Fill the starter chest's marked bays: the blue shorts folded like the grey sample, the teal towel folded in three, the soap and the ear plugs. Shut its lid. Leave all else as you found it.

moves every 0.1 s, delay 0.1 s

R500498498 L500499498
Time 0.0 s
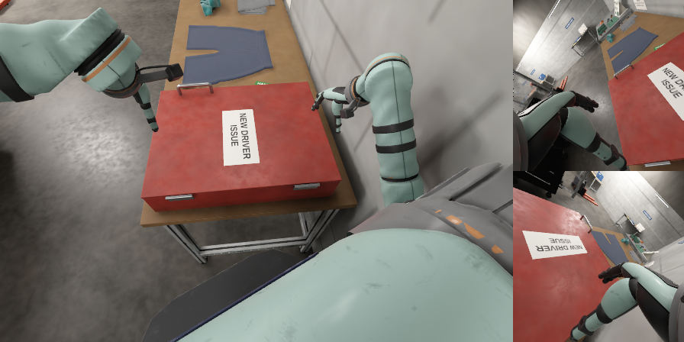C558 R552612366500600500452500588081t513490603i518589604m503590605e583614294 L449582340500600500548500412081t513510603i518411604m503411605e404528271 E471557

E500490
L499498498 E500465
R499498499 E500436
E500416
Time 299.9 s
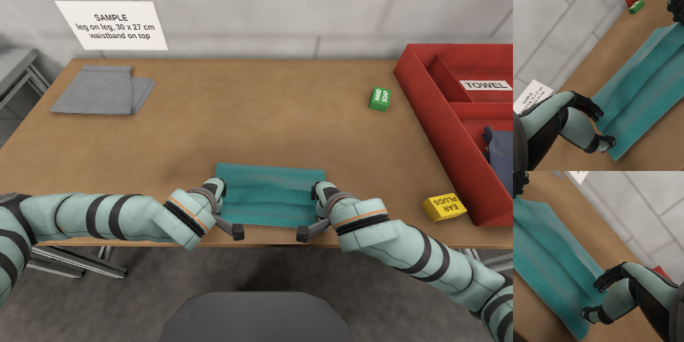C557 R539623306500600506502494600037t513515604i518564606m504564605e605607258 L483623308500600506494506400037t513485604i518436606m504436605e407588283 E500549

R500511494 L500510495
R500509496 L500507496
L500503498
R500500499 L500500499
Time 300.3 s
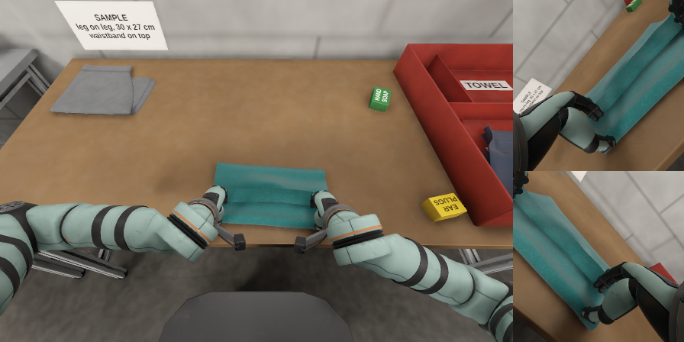C557 R539627304500600506503494600037t513515604i518564606m504564605e606608254 L483627306500600507494507400037t513485604i518436606m504436605e407591281 E500549

hold
R500499499
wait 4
L500499500
hold
hold
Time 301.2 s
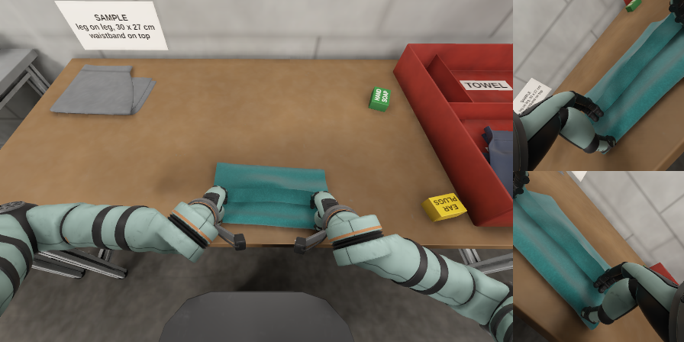C557 R539628304500600506503494600037t513515604i518564606m504564605e606608254 L484628306500600507494507400037t513485604i518436606m504436605e407591281 E500549

hold
R500502500 L500502499
R500506501 L500505499
R500507501 L500507500
R500506500 L500507500e499498500
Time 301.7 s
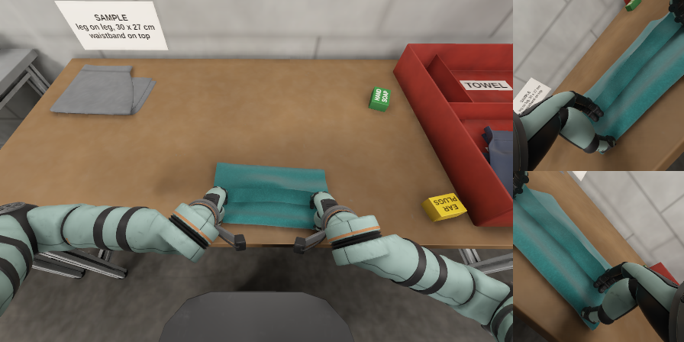C557 R539630304500600506503494600037t513515604i518564606m504564605e607607254 L484629306500600507494507400037t513485604i518436606m504436605e407592280 E500549

R500504499 Le499497501
hold
hold
Ri500499499
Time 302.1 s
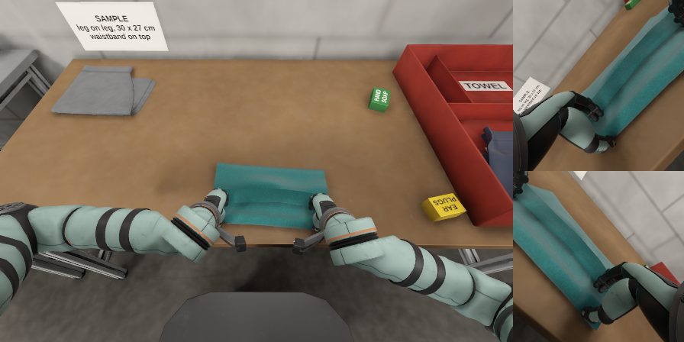C557 R539631305500600507503493600037t513515604i518564605m503564605e608607254 L484631307500600507494507400037t513485604i518436605m504436605e407592281 E500549

R500500500t500503500i500496499m500497500 Lt500496500i500503500m500502500
R500499501t500505500i500495500m500495500 L500499500t500494500i500505500m500505500
R500499501 L500499501i500506500
R500499502t500504500i500496500m500495500 L500499502t500495500i500506500m500504500
R500499502t500504500i500495500m500495500 L500499502t500496500i500506500m500505500
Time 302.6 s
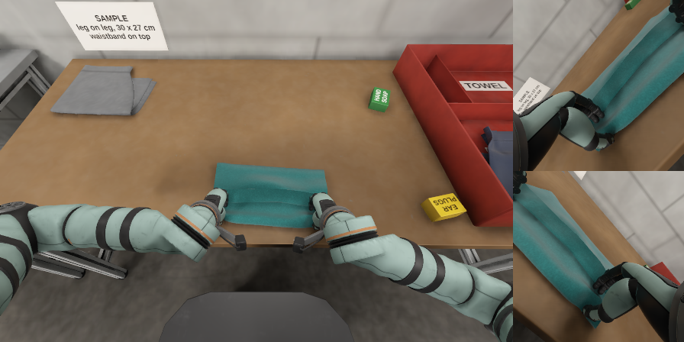C557 R539631305500600506503494600028t513519604i517560605m504559605e607607255 L484631308500600507494507400027t513480605i518441606m504440605e407591281 E500549

R500499502t500504500i500495500m500495500 L500499502t500496500i500506500
Rt500504500i500495500m500495500 Lt500495500i500507500m500504501
R500500502t500505500i500494500m500495500 L500500501i500507499m500504500
R500500502t500505500i500494500m500495500 L500500502t500495500i500508499m500505500
